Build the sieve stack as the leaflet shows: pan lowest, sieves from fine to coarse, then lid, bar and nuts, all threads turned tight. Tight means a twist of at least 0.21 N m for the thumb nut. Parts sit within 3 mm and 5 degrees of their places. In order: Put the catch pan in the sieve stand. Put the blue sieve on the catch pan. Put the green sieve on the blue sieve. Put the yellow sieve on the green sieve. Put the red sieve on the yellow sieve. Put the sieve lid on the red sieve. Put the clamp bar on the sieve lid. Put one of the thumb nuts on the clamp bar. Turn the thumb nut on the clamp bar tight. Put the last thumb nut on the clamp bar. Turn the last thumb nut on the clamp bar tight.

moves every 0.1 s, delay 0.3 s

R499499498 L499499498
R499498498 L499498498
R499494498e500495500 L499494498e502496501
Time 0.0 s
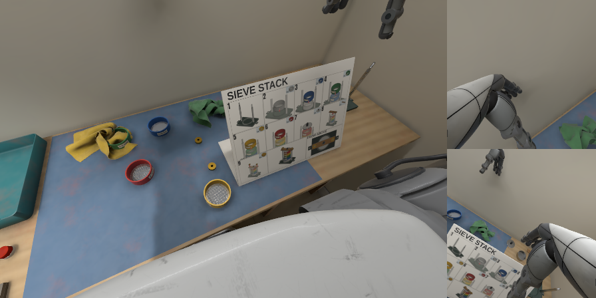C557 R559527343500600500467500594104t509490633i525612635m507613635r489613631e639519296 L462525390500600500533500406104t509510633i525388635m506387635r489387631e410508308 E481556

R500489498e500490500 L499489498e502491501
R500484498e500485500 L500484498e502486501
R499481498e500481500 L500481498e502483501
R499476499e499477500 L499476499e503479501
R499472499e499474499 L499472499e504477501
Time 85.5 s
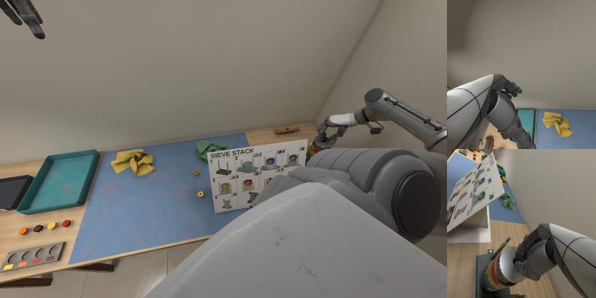C552 R621645384500600500414500552008t517539633i525566635m507562635r489560632e635571290 L401526359500600500569500428104t509510633i525388635m506387635r489387631e387509263 E457552

R500499498t499516494i498488495
R502500498503500503500t499516494
R503503498505500505500t499516494e497511497
R503505498505500505500t499516495i498488496
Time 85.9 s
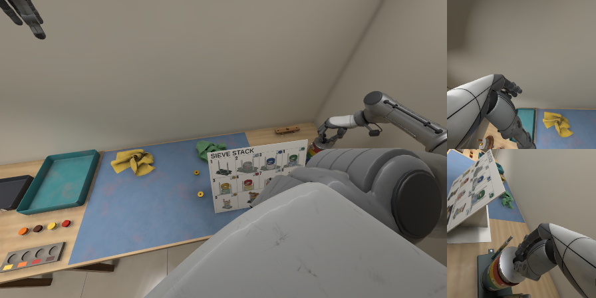C552 R621645383500600500415500552008t517539633i525566635m507562635r489560632e635571290 L401526359500600500569500427104t509510633i525388635m506387635r489387631e387509263 E457552

R501505498t499516495
R500505498t499516494
R500505499t499512496i498491497m500496499
R500503499t500504499i499497499m500499500
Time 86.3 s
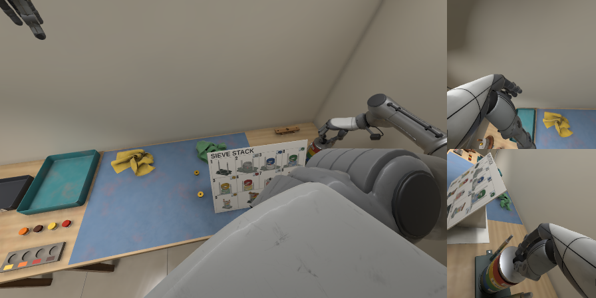C552 R622647384495600505415493552009t517539633i525565635m507562635r489560632e634575288 L401526359500600500569500427104t509510633i525388635m506387635r489387631e387509263 E457552

Rt500499500i500501500m500501500
Rr500501500
Rt500499500r500502500
Ri500501500m500501500r500502500
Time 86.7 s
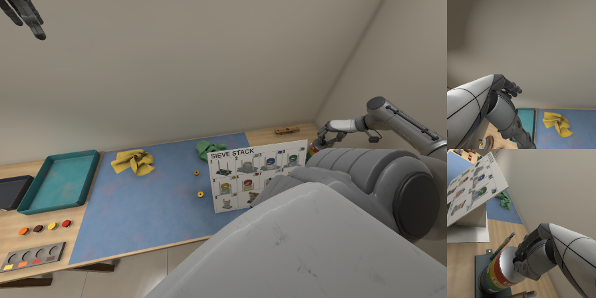C552 R622650384495600505415493552009t517539634i525566635m507563635r489560632e634576288 L401526359500600500569500427104t509510633i525388635m506387635r489387631e387509263 E457552

Rt500497500i500503500m500504500r500504500
Rt499493500i500506500m500509500r500507500
Rr500509500
Ri500502500m500504500r500508500
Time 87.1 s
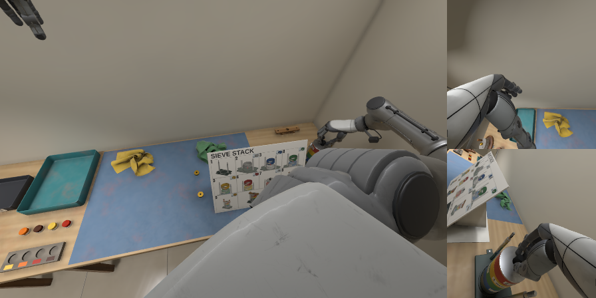C552 R622650384495600505415493552013t516537634i525568635m507564635r489562632e633576288 L401526359500600500569500428104t509510633i525388635m506387635r489387631e387509263 E457552

Ri499499500
Rm500499500
hold
hold
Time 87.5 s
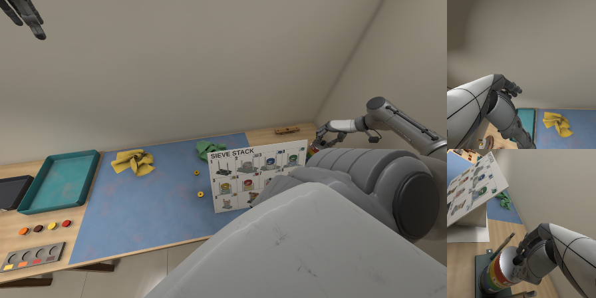C552 R622650383495600505415493552026t515530634i525572635m507572635r489572632e633576288 L401526359500600500569500427104t509510633i525388635m506387635r489387631e387509263 E457552

R500490498
R499482499t499497500i500502500m500503500r500502500
R499476500500502500500t499494500i500506500m500507500r500506500
R498474502500505501500t499493500i500507500m500508500r500507500e502495497
R495469510499508501500m500505500e500500502
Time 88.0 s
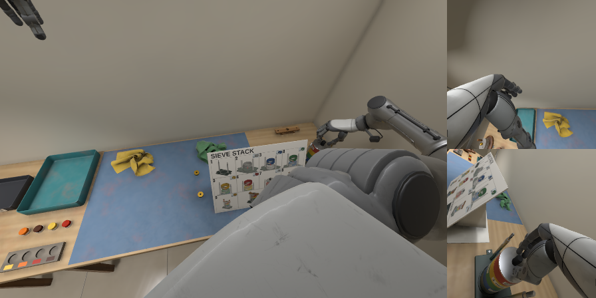C552 R622646383495600505415493552027t515529634i524572635m507572635r489573632e634575288 L401526359500600500569500427104t509510633i525388635m506387635r489387631e387509263 E457552

R492467521498511502500e497506511
R487469533497514502500e496502523
R483477542497517502500
R480488548498518502500
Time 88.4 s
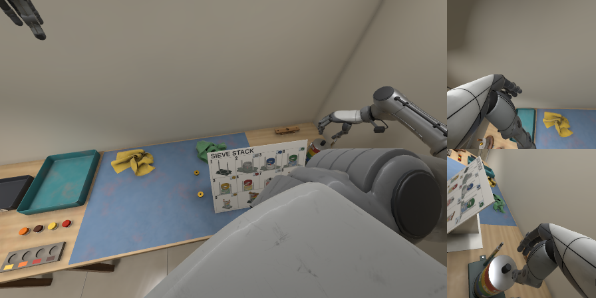C552 R621636387494600505419493559040t514523634i525579635m507580635r489580632e635573287 L401526359500600500569500428104t509510633i525388635m506387635r489387631e387509263 E457552

R480500550499519502500
R481513548499519501500
R482524545500518500500
R485533541501517498500
